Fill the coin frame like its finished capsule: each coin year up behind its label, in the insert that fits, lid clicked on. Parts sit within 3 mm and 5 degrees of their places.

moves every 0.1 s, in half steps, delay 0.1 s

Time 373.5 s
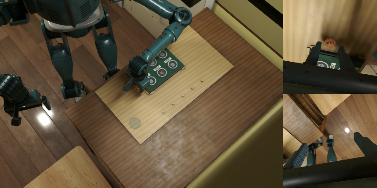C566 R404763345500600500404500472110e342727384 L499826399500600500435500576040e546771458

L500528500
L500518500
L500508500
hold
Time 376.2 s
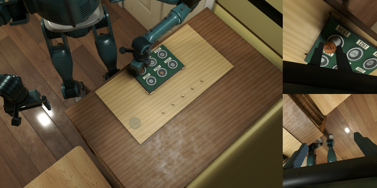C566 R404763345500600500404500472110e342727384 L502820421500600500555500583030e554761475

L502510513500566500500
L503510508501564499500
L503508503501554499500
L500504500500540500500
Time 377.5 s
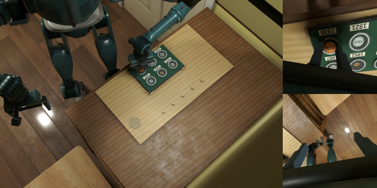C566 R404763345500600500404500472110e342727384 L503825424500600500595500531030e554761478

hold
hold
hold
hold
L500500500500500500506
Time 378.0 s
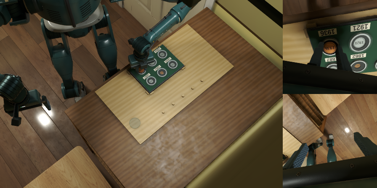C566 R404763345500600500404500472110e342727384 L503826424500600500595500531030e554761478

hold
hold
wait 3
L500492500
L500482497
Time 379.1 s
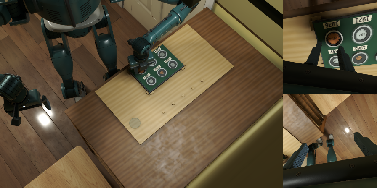C566 R404763345500600500404500472110e342727384 L502820418500600500595500531043e554761474

L488498398
L487498394500498500500
L487498394500498500500e461506417
L488498395e458502423
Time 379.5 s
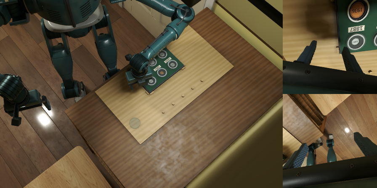C566 R404763345500600500404500472110e342727384 L500819397500600501595500533062e548765457

L488500393497498500500e453500423
L487502394
L488502395499498499500
L489504400499498499500
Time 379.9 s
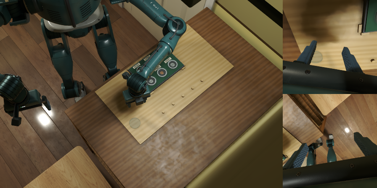C566 R404763345500600500404500472110e342727384 L497820375500600501594500534062e538765441

L492512417
L494520435497498500500
L497522460
L498520479499498499500
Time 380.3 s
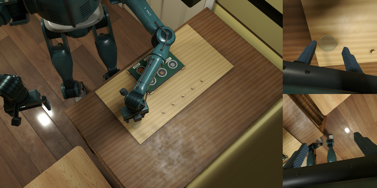C566 R404763345500600500404500472110e342727384 L496822358500600500594500535062e526765428

L501512493
L500506500
hold
hold
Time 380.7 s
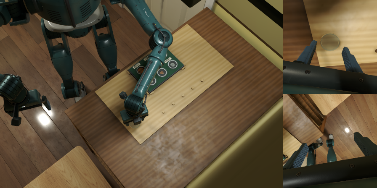C566 R404763345500600500404500472110e342727384 L495824357500600500593500536062e523766426

hold
L500516500
L500530500
L500534500
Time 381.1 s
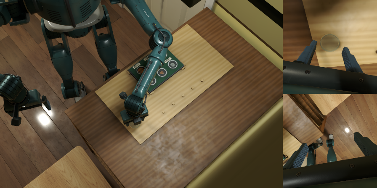C566 R404763345500600500404500472110e342727384 L496827357500600500593500536062e523766427

L500526500
L501516501
L501506501
hold
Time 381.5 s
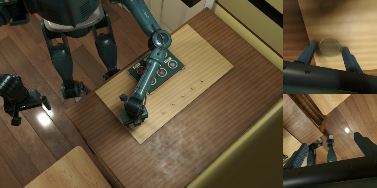C566 R404763345500600500404500472110e342727384 L496831357500600500593500536062e522769427

L500500500
L500500500500500500476
hold
hold
hold
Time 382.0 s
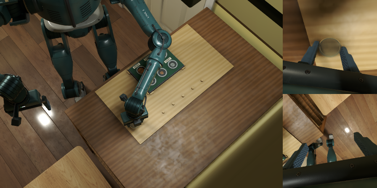C566 R404763345500600500404500472110e342727384 L496831357500600500593500536051e522769427

hold
hold
L500490500
L500478500
L500458506
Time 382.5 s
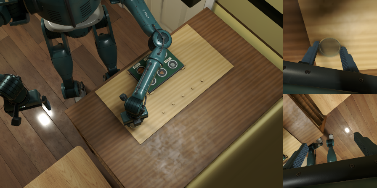C566 R404763345500600500404500472110e342727384 L496830357500600500593500536050e523769427

L502446518
L506450551
L510462583e565486553
L512482602501500501500
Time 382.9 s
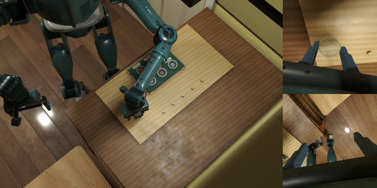C566 R404764345500600500404500472110e342727384 L496820364501600499593500536050e528765430

L512494607
L512502610
L512504613
L514502612
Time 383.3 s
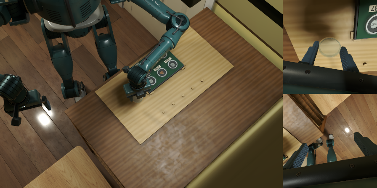C566 R404764345500600500404500472110e342727384 L499818387500600499593500536050e542765446

L512502610
L512504610
L511506606
L509510590
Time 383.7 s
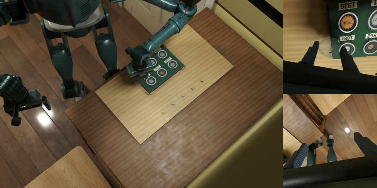C566 R404763345500600500404500472110e342727384 L501819410500600499593500536050e551763464

L508514572
L506518548
L503516525
L501510510
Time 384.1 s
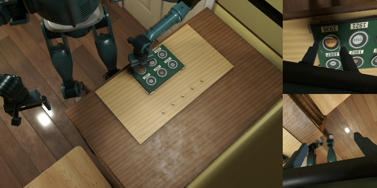C566 R404763345500600500404500472110e342727384 L503822423500600500593500536050e554761477

hold
hold
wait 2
L499508499503500491500
L497514497504500484500
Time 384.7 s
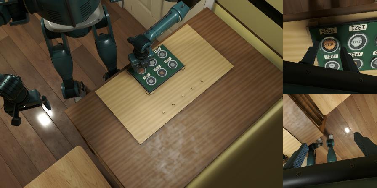C566 R404763345500600500404500472110e342727384 L503822424500600500593500536050e554761478

L497512497504500484500
L500508500503500491500
L504506501
L504504501500500503500
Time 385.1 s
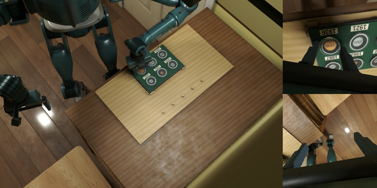C566 R404763345500600500404500472110e342727384 L502825424509600503593491536050e553764473

L503504500496500510500
L500504500494500517500
L500504500494500514500
hold
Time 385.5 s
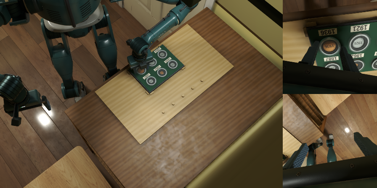C566 R404763345500600500404500472110e342727384 L503826424502600501593497536050e554762477

hold
hold
L500506500
L500512500
L500514500
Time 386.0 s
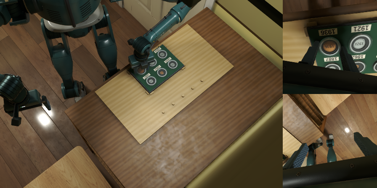C566 R404763345500600500404500472110e342727384 L503826424500600499593500536050e554762478

L500518500
L501522501
L501522501
L501522501
